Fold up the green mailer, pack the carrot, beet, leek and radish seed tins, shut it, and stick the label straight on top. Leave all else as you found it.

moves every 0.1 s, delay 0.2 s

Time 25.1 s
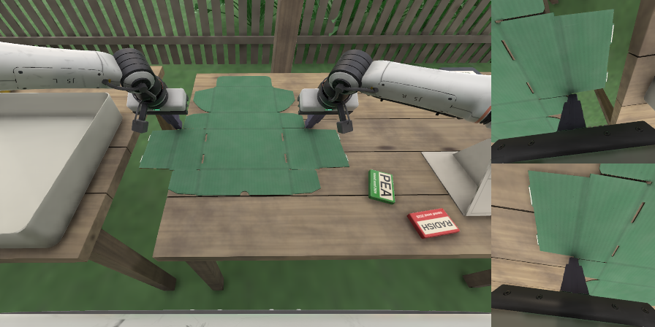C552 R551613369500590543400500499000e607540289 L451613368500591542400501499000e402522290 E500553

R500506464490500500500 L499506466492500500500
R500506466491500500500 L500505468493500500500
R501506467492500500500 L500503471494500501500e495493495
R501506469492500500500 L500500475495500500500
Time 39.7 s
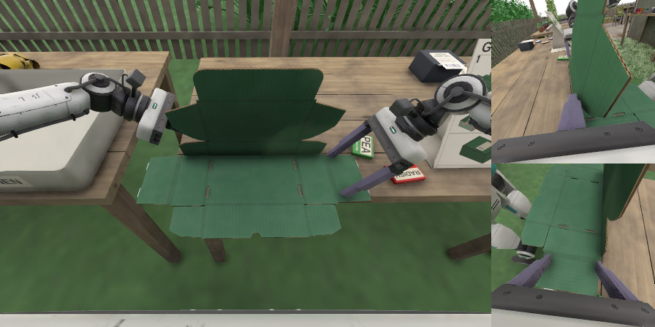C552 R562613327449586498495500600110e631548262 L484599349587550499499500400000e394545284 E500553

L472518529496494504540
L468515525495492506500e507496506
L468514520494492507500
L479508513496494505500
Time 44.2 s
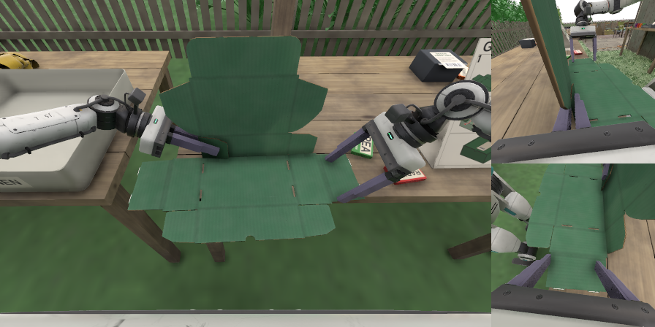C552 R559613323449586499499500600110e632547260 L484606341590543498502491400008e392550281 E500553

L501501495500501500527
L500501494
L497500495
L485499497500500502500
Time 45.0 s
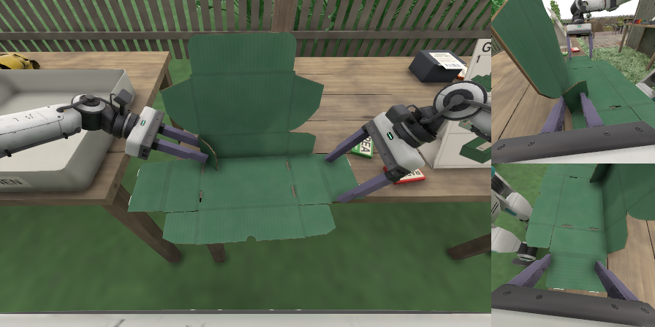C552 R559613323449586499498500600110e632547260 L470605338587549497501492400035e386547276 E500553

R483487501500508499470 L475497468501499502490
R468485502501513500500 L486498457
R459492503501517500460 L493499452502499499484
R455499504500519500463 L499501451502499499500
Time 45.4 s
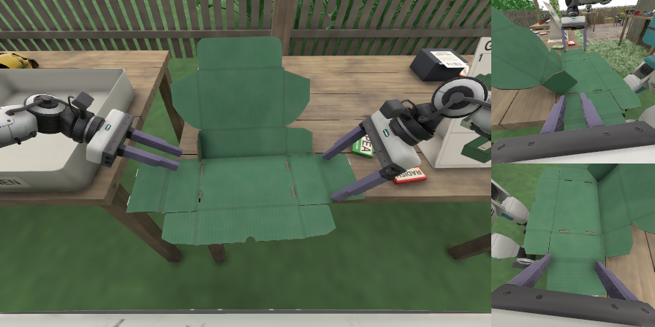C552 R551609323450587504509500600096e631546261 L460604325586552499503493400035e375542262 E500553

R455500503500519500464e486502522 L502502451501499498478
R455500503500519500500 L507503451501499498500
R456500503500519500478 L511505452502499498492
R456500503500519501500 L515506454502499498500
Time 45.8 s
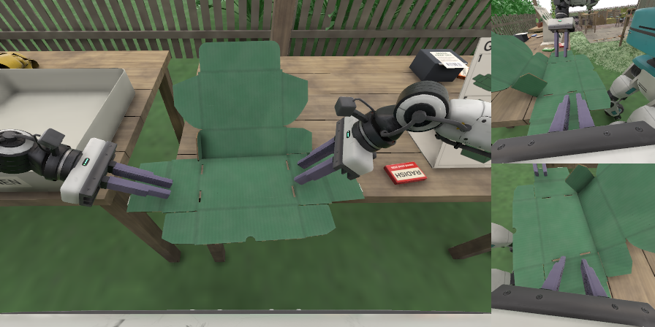C552 R531608324454587518536500593038e625548270 L461604304587550503505496400013e368540243 E500553

R456501504500519501482 L518508455501499498492
R459505503500517500500 L520509456501498499500
R466509502500515500500 L521511460502497499500
R481512501500509500500 L520513475501496499500
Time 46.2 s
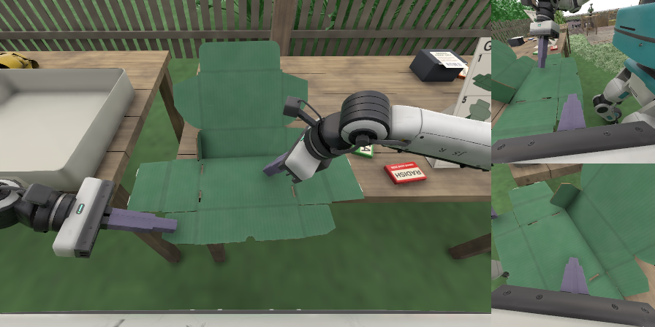C552 R512609325460587530560500580000e611553283 L469608284587548507508499400000e366538231 E500553

R494514501 L519515490500495499500
R500515501 L518516497500495499500
R501516500 L518516498500494500500
R502518500499500500500 L518518501500493500500
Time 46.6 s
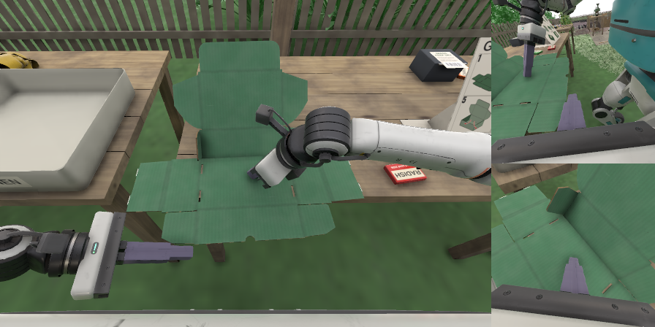C552 R507612326462586534566499575000e605556287 L477614277587546514516500401000e366541234 E500553

L519519504500492500500
L519520505499492500500
L517517512499489500500
R501518500 L512512524500485500500e509533495
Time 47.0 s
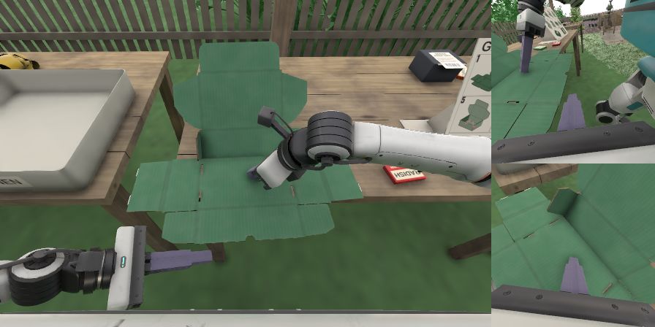C552 R507612326461585535566499575000e606557286 L487623278585547525529500404000e369551240 E500553

L506500524500487500500e504518496
L501485514e499496503
L499474511500500500500e496481509
L500472511500503500500
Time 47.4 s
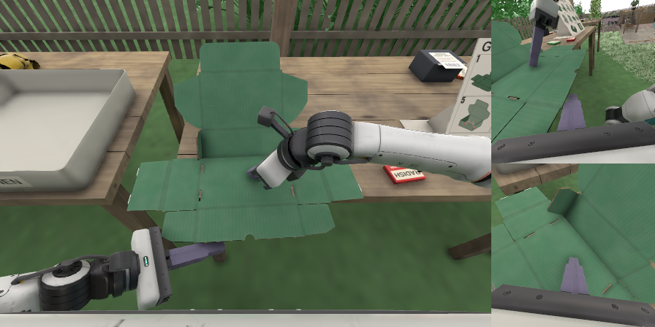C552 R507612327461585535566499575000e606557286 L489620286580547537542500409000e371558239 E500553

L501474512500505500500
L501478512500506500500
L501480513500505500500
L501482516500505500500
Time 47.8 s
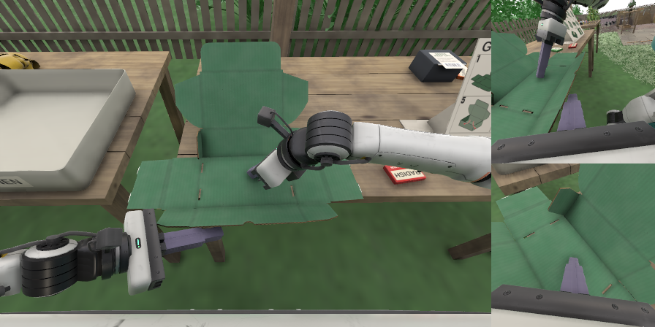C552 R507612327461585535566499575000e606557286 L489610290582547532536500407000e369548246 E500553

L500482520500505500500
L499482524500504500500
L499485528
L499491532
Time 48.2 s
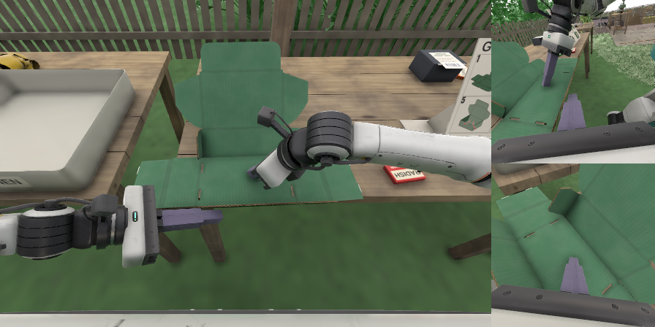C552 R507612327461585535566499575000e606557286 L489604297584547527531500405000e371536255 E500553

L500498535
L500502532
L500501521
L497501507501500500500
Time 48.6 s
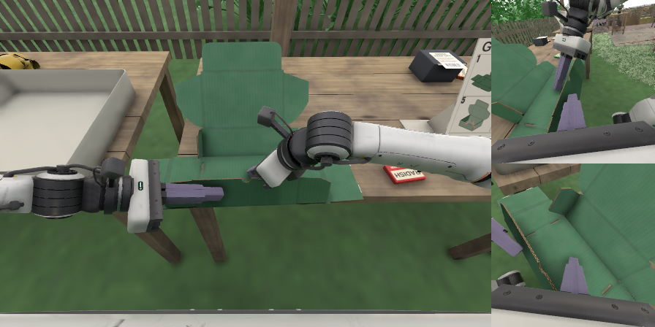C552 R507612327461585536566499575000e606557286 L489602308585547526530499404000e376530264 E500553

L492499491501504500500
L486497476501509500500
L482499470500510500500e489491478
L479504472500509500500e485505470
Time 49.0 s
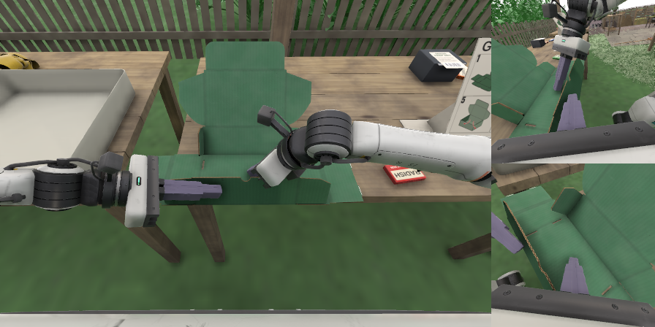C552 R507612327461585536566499575000e606557286 L486601302587546518520501402000e375526262 E500553

L476508473500509501512e485513466
L470510475501509501500e485513461
L464511478502508502540e486514456
L460511484504507503500e490516453
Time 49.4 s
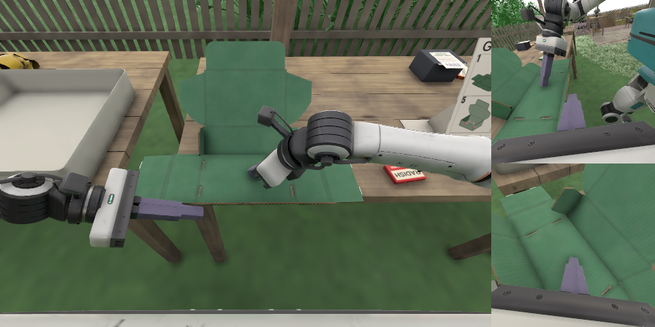C552 R507612327461585536566499575000e606557286 L476604292588547509509502400000e368530247 E500553

Re498503500 L461510490505506503500
L476507496503503502500
hold
L499501501500501501500
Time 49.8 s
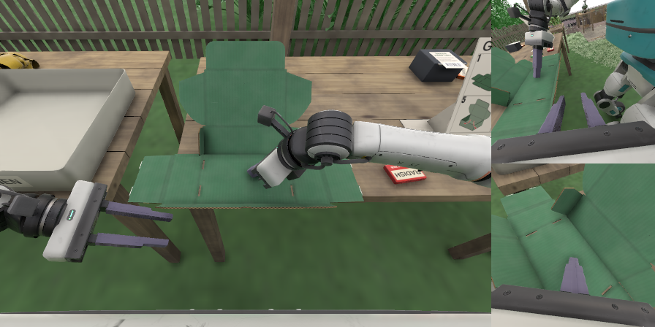C552 R507612327461585536566498575000e606556286 L462608286587549506502509400040e365536231 E500553

hold
hold
hold
hold
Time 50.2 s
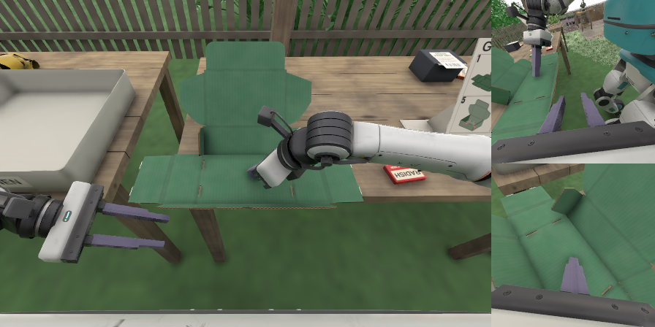C552 R507612327461585536566498575000e606556286 L462608286586550505501509400040e365536231 E500553

hold
L499500501
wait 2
L500500503500500500520
L502500512500500503500
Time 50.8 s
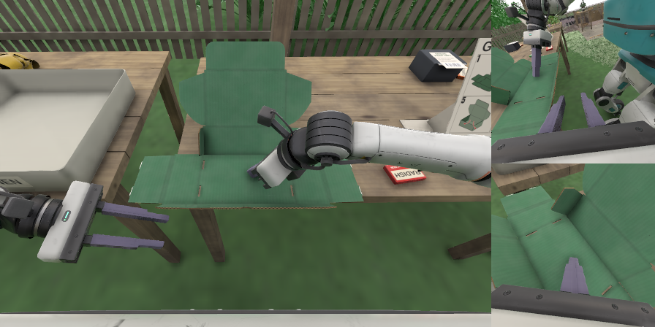C552 R507612327461585536566498575000e606556286 L462607286587550505501509400040e365536231 E500553

L504499522500500505532
Re498506499 L505499526499500503500e504493528
L506499527499500499500e504498528
L508500526500500496500e505502527
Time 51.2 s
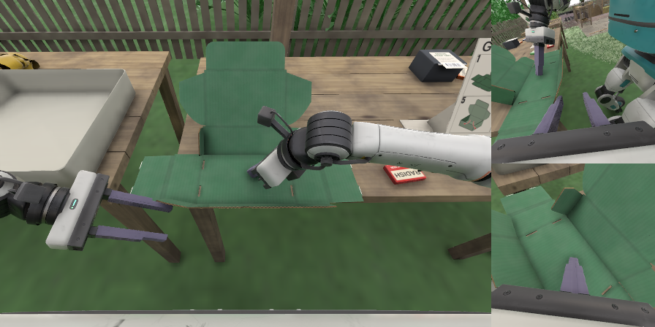C552 R507612327461585536566498575000e606557286 L463607294584554505500509400071e366533239 E500553

Re498506499 L512499525500500495500e507505524
L518499521500500493500e508510522
L524499516500500493496e508512521
L527500510500500496500e508508520
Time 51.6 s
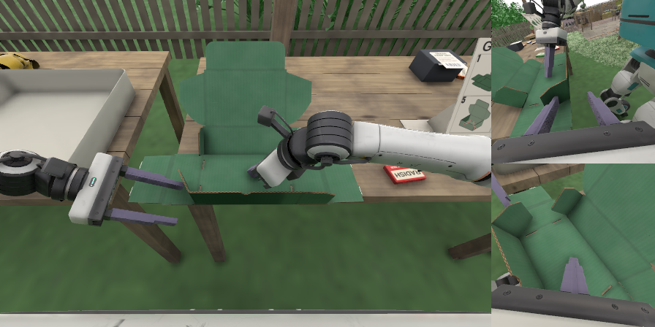C552 R507612327461585536566498575000e606557286 L470606304589546504500509400072e370535251 E500553

L527500505500499498480e508503518
L522501503e506502513
L517501502500500500462
L514501502
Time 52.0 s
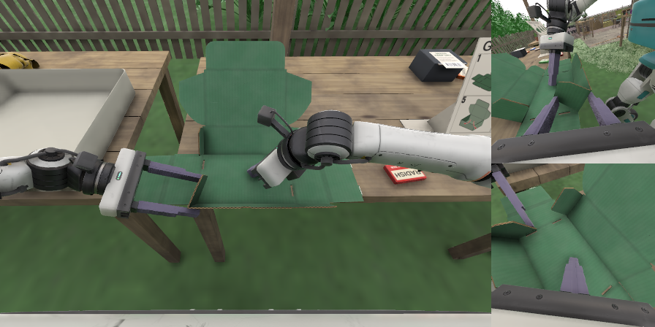C552 R507613327461585536566498575000e606557286 L480606307590543505501509400043e373538259 E500553

L512501501500500500490
L508501500500500500490
L505501499500500500490
L503501498500500500490
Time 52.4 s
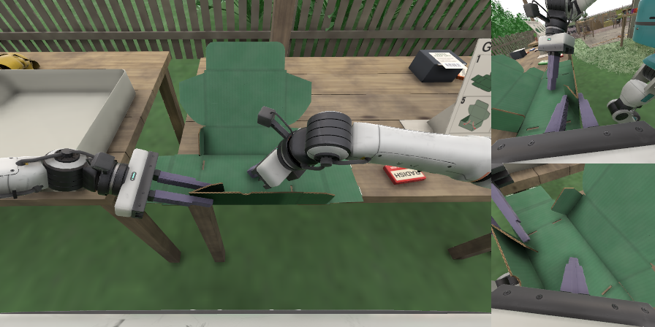C552 R507613327461585536566498575000e606557286 L485606306590543505501509400016e375539262 E500553

L501501498499500500492
L500501499499500500493
L499501499499501500495
L499501499500501500495
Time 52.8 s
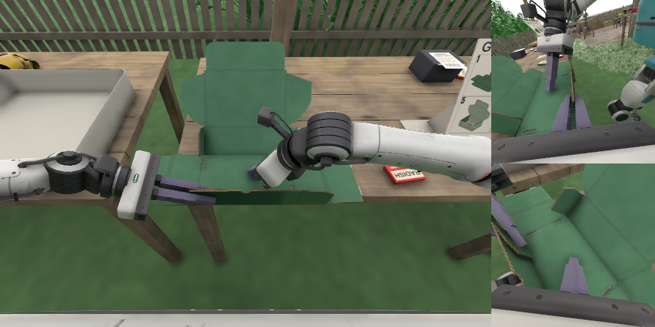C552 R507613327461585536566498575000e606557286 L485606305590543506502509400009e374539261 E500553

L499501500500501500495
hold
hold
hold
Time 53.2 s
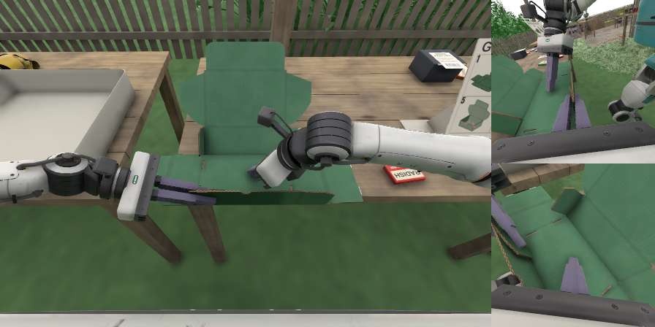C552 R507613327461585536566498575000e606557286 L485606305590543507503510401009e374539261 E500553

hold
L499501503499502500515
L499501506499502500527
L499500509
L496500509500502501500
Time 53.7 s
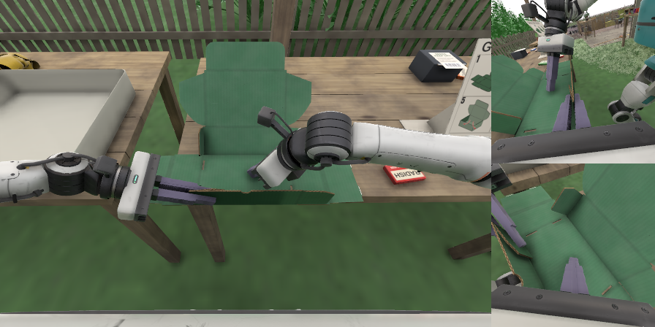C552 R507613327461585536566498575000e606557286 L485606306590543506502509400015e374539262 E500553

L482499505500501502500
L465498503500500504500
L453496502499500506500
R503515495496500498510 L451492503499499509519
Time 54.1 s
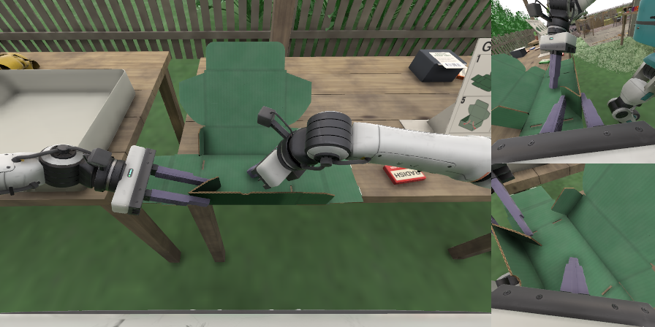C552 R507613327461585536566499575000e606557286 L475605308588547505501509400036e373537258 E500553

R509500494497498499507 L464482508499499514500
R519484492498496500520 L482473511499500518536e497485492
R533477495502492504500 L495468513499499519500e504482507
R544483496503487506526 L501469514499498519540
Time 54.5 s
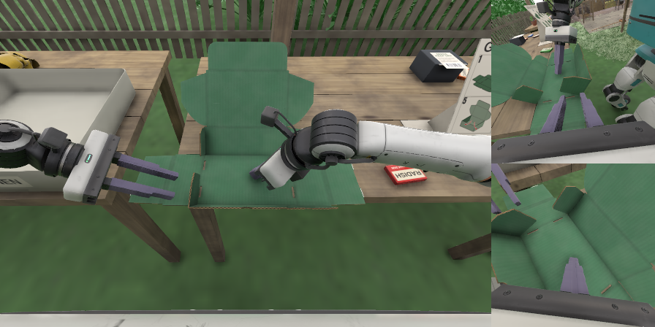C552 R511609325460586533564500577008e610554283 L462597310578562505500508400037e369530249 E500553

R549490497503485507500 L509475514499498520525
R549491499504485507510 L518483513499499519514
R549494501502486506500 L527491512499499519500
R550497504500487505500 L533496512499498519506
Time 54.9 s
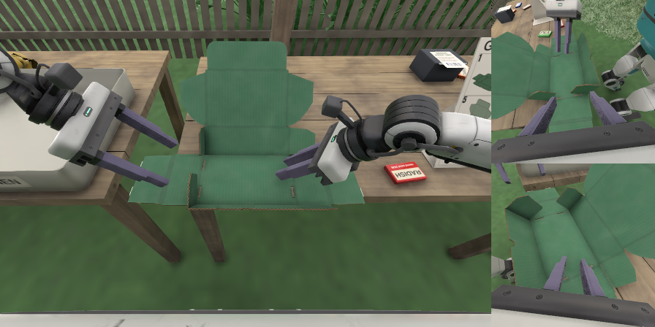C552 R531603323446579528547501588039e630547263 L466586316556582506500507400091e376517260 E500553

R550500507499488503500 L535499511500498518500
R547501511498488502500 L535501511500499518506
R536502523498488502500 L534507511499499518500e568471536
R524503536497488502500 L532516509499498518500e570480531
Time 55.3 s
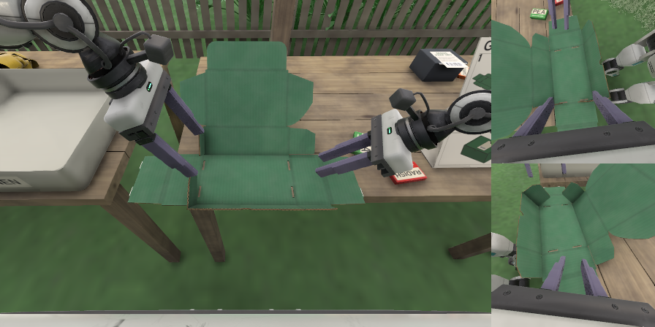C552 R553602327437576517530504595039e635545253 L481584322530595506500506400103e399501280 E500553

R510504545497490501500 L524532506500499515500
R501505549499493501500 L514546502501500511500
R496507551500498501500e465506545 L507552501501500509500
R494508550500502501500 L506550500500500507500
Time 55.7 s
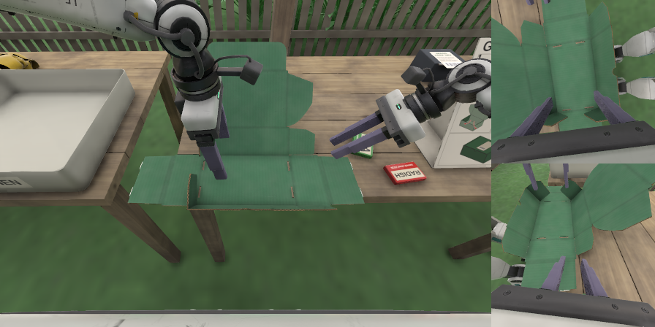C552 R559604345433574504515509598039e624550270 L491598324507600505501505400103e425499292 E500553

R491507538501503502500 L504536499500500504500
R488506525502502503500 L500522500
R487504518502501503500 L500514500
R485503516501500505500 L500515499
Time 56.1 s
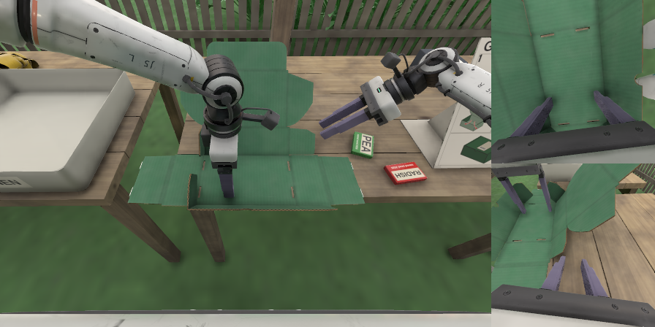C552 R555607363429570506517509598039e611552284 L493613325500600505500505400103e434506297 E500553

R476504510502498510500 L499516499
R468504502502496513500
R478502500501497509500
R492500501
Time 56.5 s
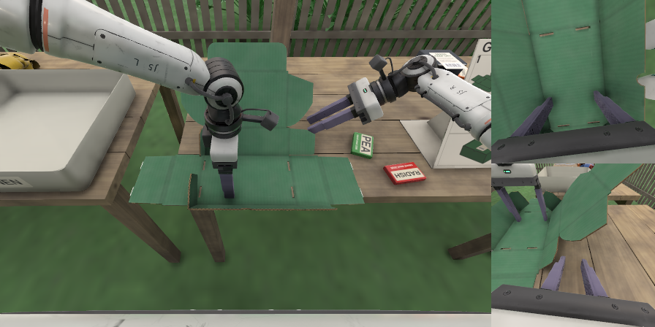C552 R544608365419559504512509599039e603556288 L493614325500600502500502400102e434508298 E500553

hold
hold
L500514500504500500503
L500514500504500500503
R500501501
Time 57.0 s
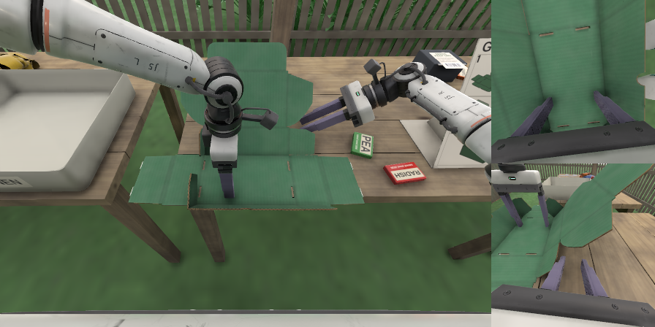C552 R543608365419558504511509599039e602557289 L493614325500600501500501400102e434508298 E500553

R500502502
hold
hold
hold
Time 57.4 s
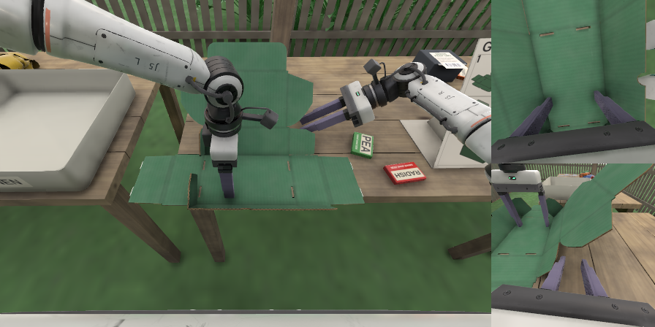C552 R543608366419558504511509599039e601557289 L493614325500600501500501400104e434508298 E500553

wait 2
R499499483500497502521
R499498466500494504533
R499499464500493504500
R495499471500493504500
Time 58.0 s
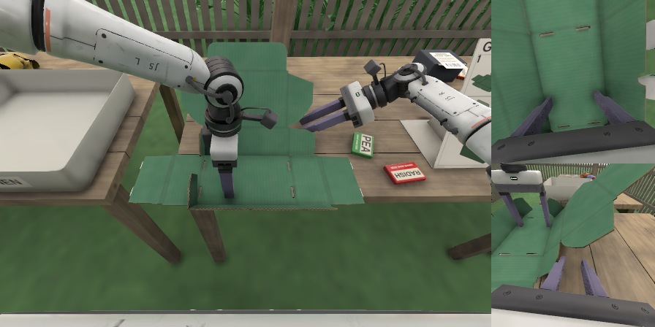C552 R543607358417556501507509599039e607559284 L493614325500600501500501400104e434508298 E500553

R491499476500495505500
R488499478500498506500
R482498481500500507500 L499514499
R476499485499500508496
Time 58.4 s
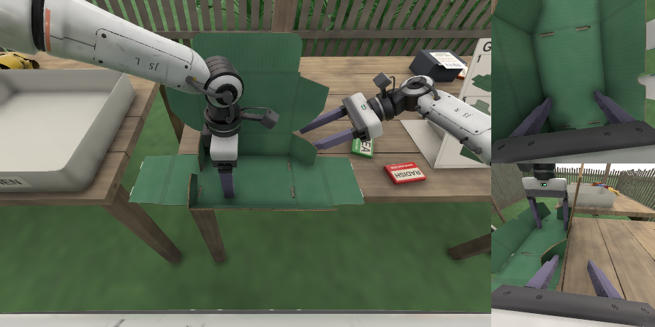C552 R540606347414550496500508600072e614562277 L493614325500600501500501400104e434508298 E500553

R473500492499500505500
R472500497500500502480
R476500499
R482501499500500500467
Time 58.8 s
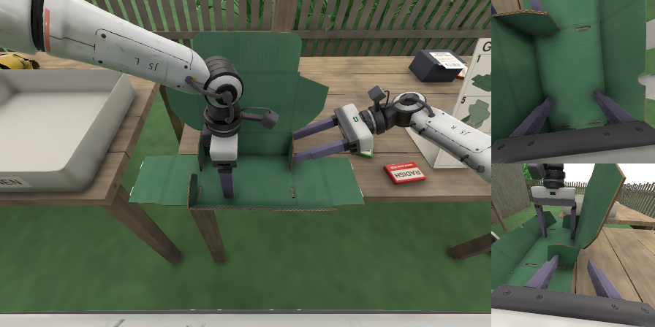C552 R529606342410544496500508600067e614565275 L493614325501600501500501400104e434508298 E500553

R485501500e497498504
R488501501499500500490
R492501503500500500488
R495501503500500500476
